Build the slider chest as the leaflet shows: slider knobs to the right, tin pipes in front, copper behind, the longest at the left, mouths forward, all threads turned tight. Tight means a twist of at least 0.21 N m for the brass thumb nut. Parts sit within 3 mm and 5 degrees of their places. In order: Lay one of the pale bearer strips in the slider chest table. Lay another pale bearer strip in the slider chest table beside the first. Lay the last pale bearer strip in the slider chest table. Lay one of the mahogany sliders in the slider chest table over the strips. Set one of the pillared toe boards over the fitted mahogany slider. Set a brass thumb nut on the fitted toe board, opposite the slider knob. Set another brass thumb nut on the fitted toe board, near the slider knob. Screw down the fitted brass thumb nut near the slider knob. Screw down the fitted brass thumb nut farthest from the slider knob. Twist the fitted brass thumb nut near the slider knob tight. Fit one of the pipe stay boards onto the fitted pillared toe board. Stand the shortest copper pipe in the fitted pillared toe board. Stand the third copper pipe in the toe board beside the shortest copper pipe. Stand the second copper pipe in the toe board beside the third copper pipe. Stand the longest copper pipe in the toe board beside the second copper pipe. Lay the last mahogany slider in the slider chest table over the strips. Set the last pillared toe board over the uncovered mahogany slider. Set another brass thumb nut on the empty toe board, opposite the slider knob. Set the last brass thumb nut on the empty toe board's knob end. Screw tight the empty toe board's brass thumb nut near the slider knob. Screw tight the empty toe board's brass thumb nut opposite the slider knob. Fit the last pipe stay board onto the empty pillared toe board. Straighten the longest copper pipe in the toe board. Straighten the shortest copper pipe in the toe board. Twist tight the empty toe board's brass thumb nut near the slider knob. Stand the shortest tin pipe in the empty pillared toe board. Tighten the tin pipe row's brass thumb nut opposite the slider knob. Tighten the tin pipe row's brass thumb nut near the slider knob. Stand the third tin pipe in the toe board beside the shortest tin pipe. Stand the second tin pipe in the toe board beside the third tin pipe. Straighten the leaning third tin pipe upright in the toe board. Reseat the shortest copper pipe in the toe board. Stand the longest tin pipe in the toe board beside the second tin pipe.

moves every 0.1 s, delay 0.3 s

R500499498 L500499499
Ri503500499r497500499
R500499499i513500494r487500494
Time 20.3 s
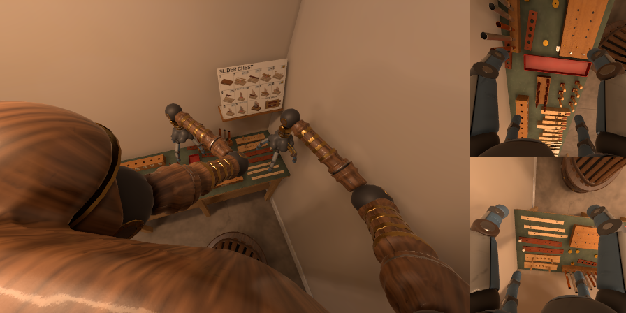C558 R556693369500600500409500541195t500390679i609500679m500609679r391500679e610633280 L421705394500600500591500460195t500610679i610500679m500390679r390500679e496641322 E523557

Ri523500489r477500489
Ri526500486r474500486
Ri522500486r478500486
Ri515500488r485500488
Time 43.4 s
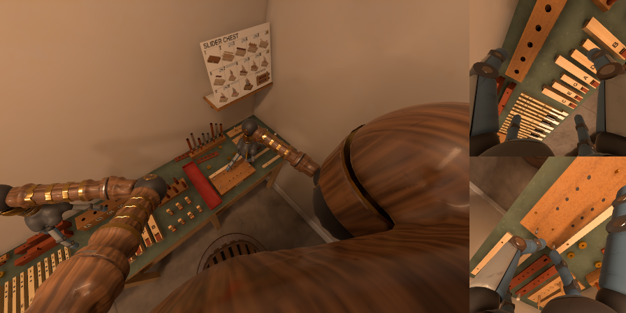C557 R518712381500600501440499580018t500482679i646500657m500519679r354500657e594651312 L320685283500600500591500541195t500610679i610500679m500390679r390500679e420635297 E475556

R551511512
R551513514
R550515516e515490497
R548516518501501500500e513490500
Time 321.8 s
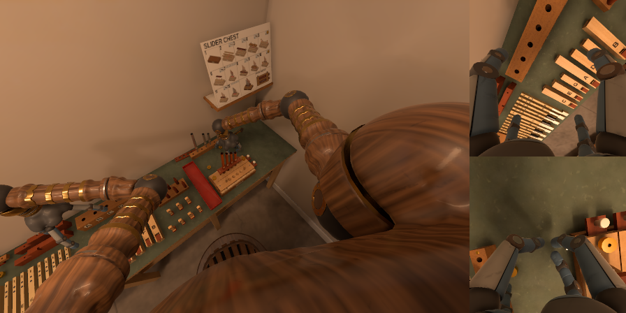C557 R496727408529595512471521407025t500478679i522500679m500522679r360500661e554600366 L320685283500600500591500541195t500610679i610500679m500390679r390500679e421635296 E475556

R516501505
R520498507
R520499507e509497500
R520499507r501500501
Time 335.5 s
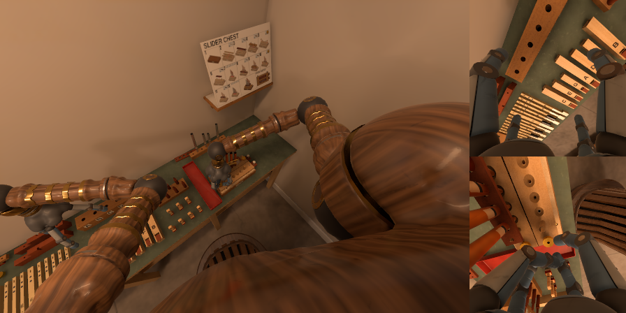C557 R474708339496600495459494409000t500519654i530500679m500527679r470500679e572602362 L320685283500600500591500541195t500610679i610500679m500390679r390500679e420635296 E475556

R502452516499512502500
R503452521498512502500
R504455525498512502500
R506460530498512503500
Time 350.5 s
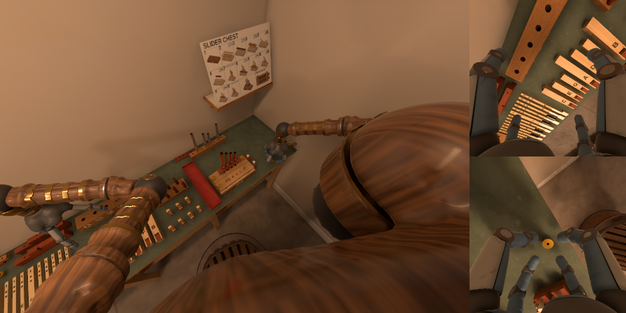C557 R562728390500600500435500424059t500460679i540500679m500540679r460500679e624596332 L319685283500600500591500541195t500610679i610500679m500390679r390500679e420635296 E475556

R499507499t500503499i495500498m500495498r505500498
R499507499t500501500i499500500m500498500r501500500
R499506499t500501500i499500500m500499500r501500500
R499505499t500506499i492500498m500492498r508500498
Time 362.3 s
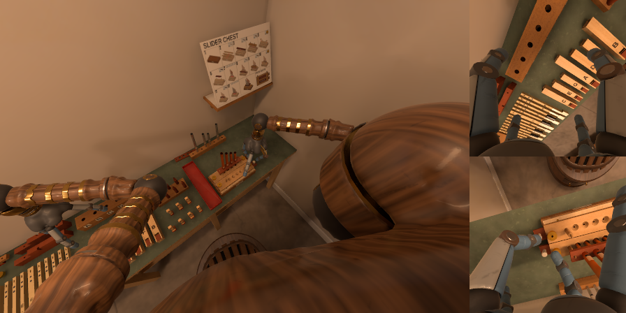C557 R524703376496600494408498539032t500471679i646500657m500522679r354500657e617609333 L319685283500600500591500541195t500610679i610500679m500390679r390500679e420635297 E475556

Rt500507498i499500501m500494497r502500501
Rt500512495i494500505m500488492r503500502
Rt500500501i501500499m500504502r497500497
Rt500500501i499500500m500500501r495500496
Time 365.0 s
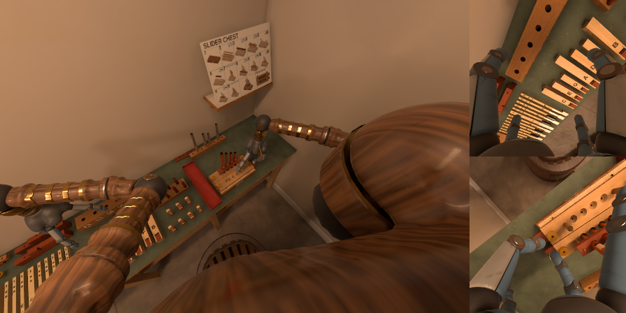C557 R525708377490599492429499570020t500480679i646500657m500520678r357500660e618616328 L319685283500600500591500541195t500610679i610500679m500390679r390500679e420635296 E475556

R500520499
R499515499
R499507498
R500501498
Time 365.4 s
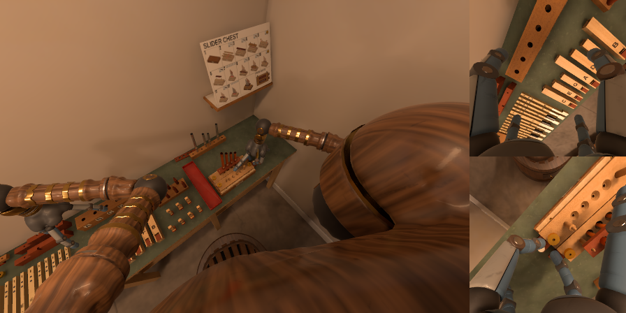C557 R525714377489599491439500580020t500480679i646500657m500520678r357500660e616621325 L319685283500600500591500541195t500610679i610500679m500390679r390500679e420635297 E475556

hold
hold
R494499503
R489499505
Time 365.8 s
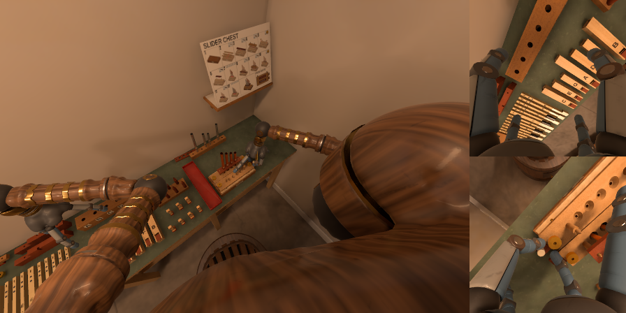C557 R525719377489599492439500580020t500480679i646500657m500520678r357500660e615624324 L319685283500600500591500541195t500610679i610500679m500390679r390500679e420635296 E475556

R488499496
R488499486t500501500
R482499484e493504503
R478499487t500505498e490505506
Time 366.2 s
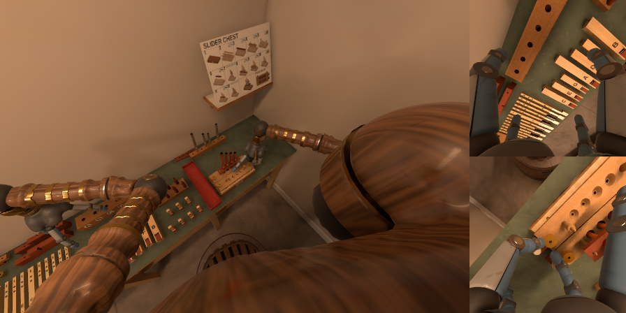C557 R522719379489599492439500580022t500478679i646500657m500520678r357500660e613624326 L319685283500600500591500541195t500610679i610500679m500390679r390500679e420635297 E475556

R491499485t500508497e498504499
R507499483t500509497e510501490
R514499495t500503499e509497493
R513499509t500499500
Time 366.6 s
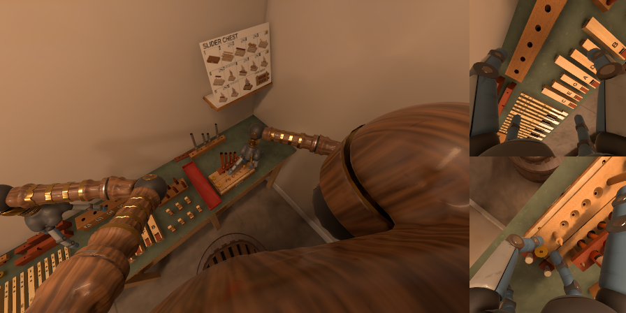C557 R516718373489599492439500579023t500477680i646500657m500520678r357500660e611625327 L319685283500600500591500541195t500610679i610500679m500390679r390500679e420635297 E475556

R517499512m497498500
R519500510
R507500513m494493498
R492499515m495491497
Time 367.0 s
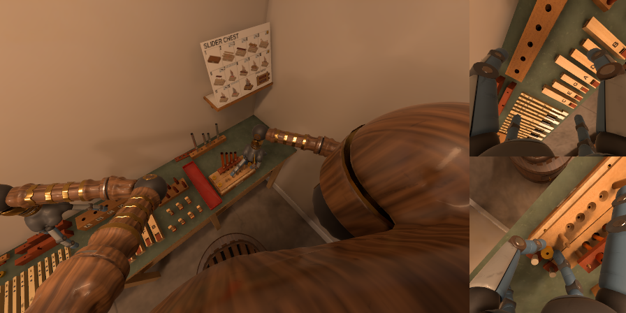C557 R521718373489599492439500579022t500482678i646500657m505524680r357500660e615625324 L319685283500600500591500541195t500610679i610500679m500390679r390500679e420635297 E475556

R486499503m499497499
R486499488
R481499484m502501500
R478499488
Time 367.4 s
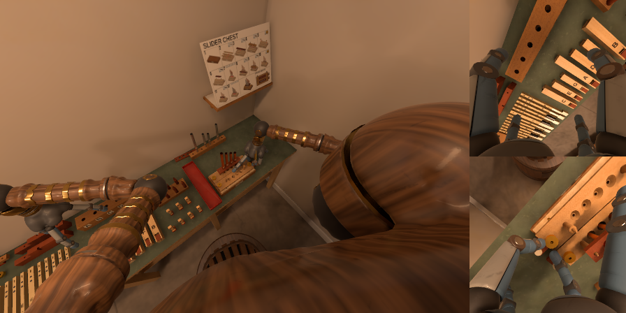C557 R522718378489599492439500579020t500479679i646500657m498519679r357500660e614624325 L319685283500600500591500541195t500610679i610500679m500390679r390500679e420635297 E475556

R490500486t500507497m501501500e498502500
R507499483t500508497
R514499495t500503499
R514499509t500499500
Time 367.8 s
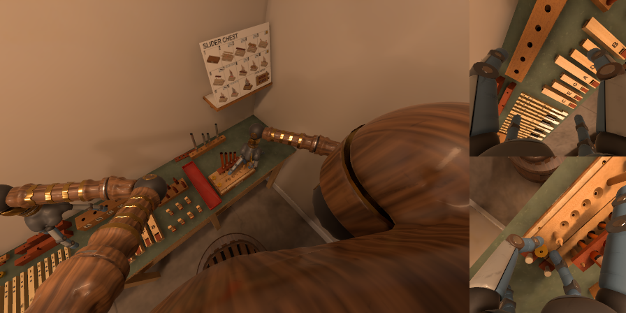C557 R516718373489599492439500579023t500477680i646500657m500519679r357500660e611626327 L319685283500600500591500541195t500610679i610500679m500390679r390500679e420635297 E475556

R517499512t500498501
R519499509
R507500512m494493497
R492499515m495491496
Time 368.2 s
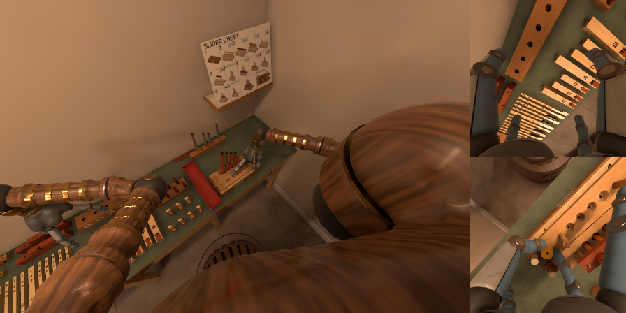C557 R520718372489599492439500579020t500482678i646500657m505522680r357500660e615625324 L320685283500600500591500541195t500610679i610500679m500390679r390500679e420635297 E475556

R486499503m498496499
R486499488m501500500
R481499485e492504504
R478499488t500504498e489504507
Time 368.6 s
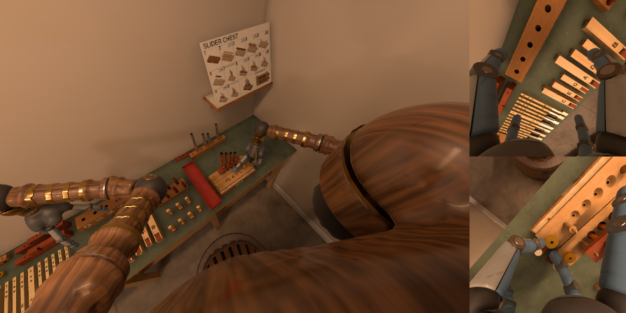C557 R522719378489599492439500579020t500479680i646500657m499519678r357500660e614624325 L319685283500600500591500541195t500610679i610500679m500390679r390500679e420635297 E475556

R491500486t500507497e498504499
R507500483t500508496e510501489
R514499494t500503498e510498492
R514499509t500499500e503496500
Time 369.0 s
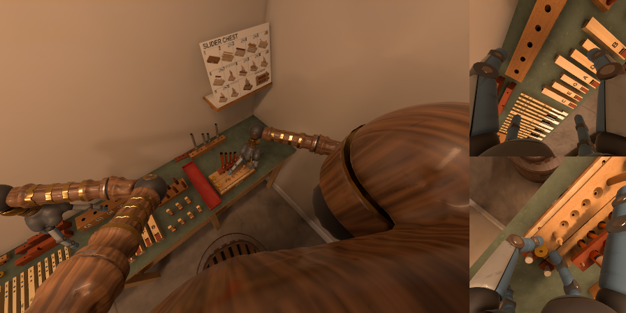C557 R516719374489599492439500579025t500475681i646500657m500519679r357500660e611625327 L319685284500600500591500541195t500610679i610500679m500390679r390500679e419635297 E475556

R517499512m497499500e504495501
R519499510m495497499
R507500513m494493498
R492499515m495491496
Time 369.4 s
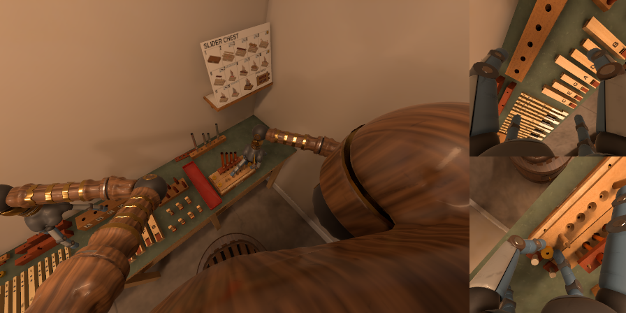C557 R521719373489599492439500579023t500481678i646500657m506524680r357500660e615625324 L319685283500600500591500541195t500610679i610500679m500390679r390500679e420635297 E475556

R486499503m498496498
R486499488m500500499
R481499484m501501501
R478499488t500505499
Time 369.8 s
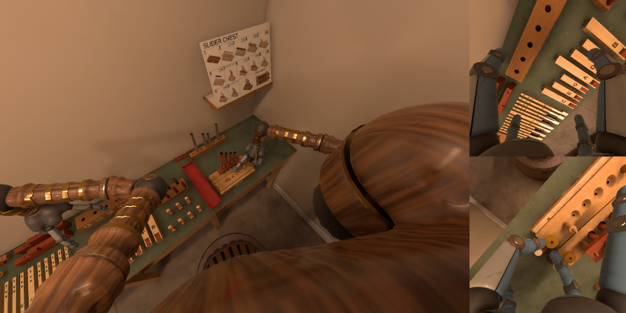C557 R522718378489599492439500579021t500479679i646500657m499519679r357500660e614623326 L319684283500600500591500541195t500610679i610500679m500390679r390500679e420635297 E475556

R491500486t500507498
R507500483t500508497e510499491
R514499494t500503499e510495494
R514498509t500499500
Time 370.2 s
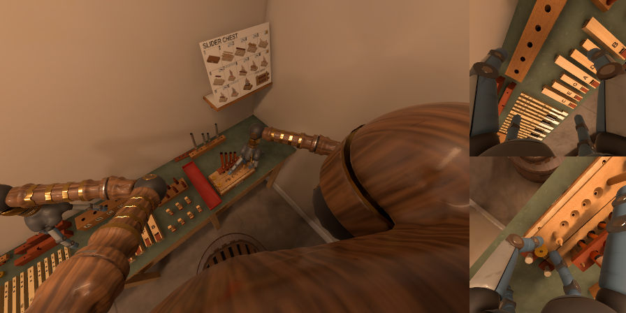C557 R516718373489599492439500579023t500477680i646500657m500520679r357500660e611625327 L319685283500600500591500541195t500610679i610500679m500390679r390500679e420635297 E475556

R517499512
R519499510m495497498
R507499513m494493496
R492499515m495491495
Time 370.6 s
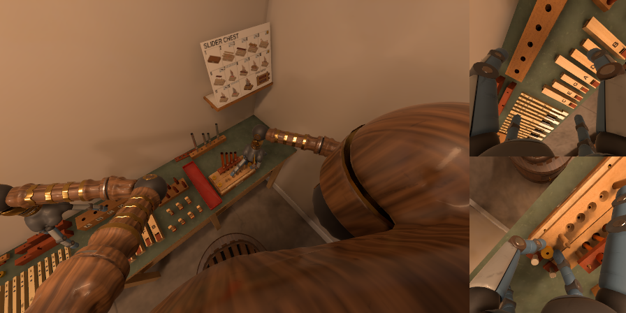C557 R521718373489599492439500579023t500481679i646500657m505524681r357500660e615624324 L319685283500600500591500541195t500610679i610500679m500390679r390500679e420635297 E475556

R486499503m499496498
R486499488m501500500
R481499484m502501501
R478499488t500505498e489505506
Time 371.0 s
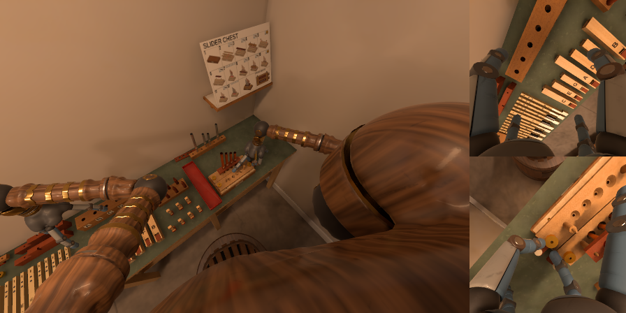C557 R522719378489599492439500579020t500479679i646500657m498519678r357500660e614623326 L319685283500600500591500541195t500610679i610500679m500390679r390500679e420635297 E475556

R491500486t500507497e498502500
R507500483t500508497e510500490
R514499495t500503499e510498492
R514499509t500499500e503496500
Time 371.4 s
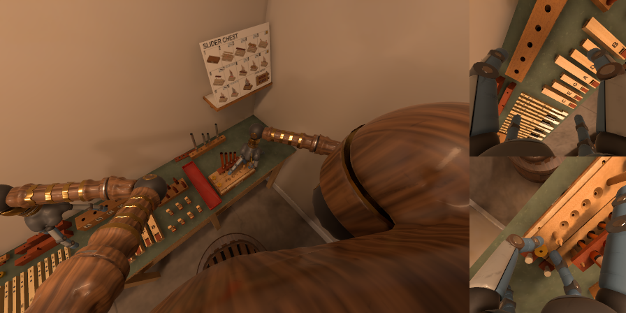C557 R516718373489599492439500579023t500477680i646500657m500519678r357500660e611625327 L319685283500600500591500541195t500610679i610500679m500390679r390500679e420635297 E475556

R517499512m497499500e504495501
R519499509m495497499e507495498
R512500509m494493497e501497501
R502499510m495491496e494499507
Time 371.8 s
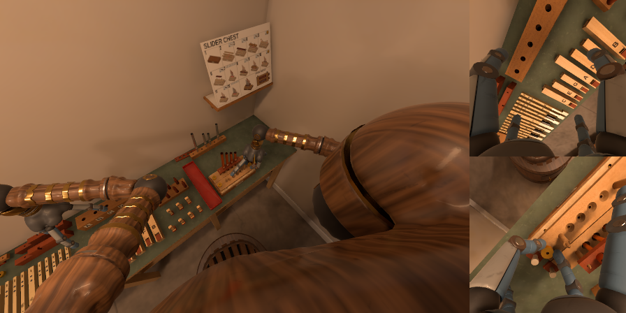C557 R521719373489599492439500579022t500481678i646500657m506524680r357500660e615624324 L319685283500600500591500541195t500610679i610500679m500390679r390500679e420635297 E475556

R497499506e493500508
R498499501m500499500
Rm501501501
hold
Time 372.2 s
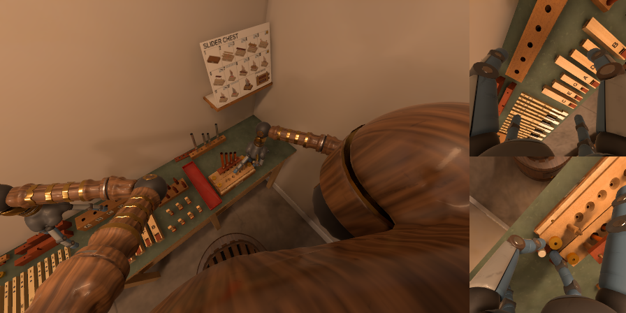C557 R525719377489599492439500580019t500480678i646500657m499519678r357500660e616623324 L319685283500600500591500541195t500610679i610500679m500390679r390500679e420635297 E475556

R499499499m501501500
R494499503
R490499505
R489499496
